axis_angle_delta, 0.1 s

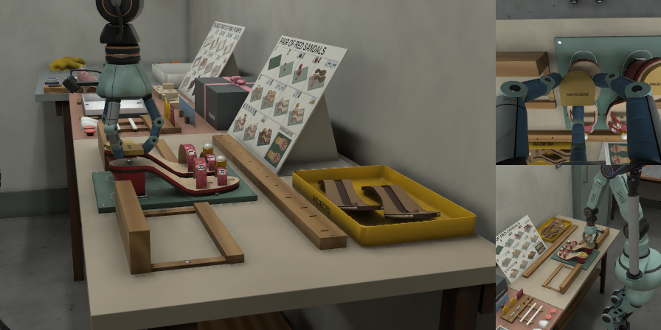R 300 -63 107, 1 -1 -100, 52 86 0, 48, tips 0 -33 146, 27 15 146, -28 16 146. Base. Camera 192 -1171 377, 28 92 -27, 96 -28 1

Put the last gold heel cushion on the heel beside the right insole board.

position: -0.1 0.9 -0.5; rotation: 0.60 0.31 0.74 0.8; gripper: 3.3; thumb: 0.0 0.3 -0.1; index: -0.4 -0.2 -0.1; middle: 0.4 -0.2 -0.1
base: 0.0 0.0 0.0
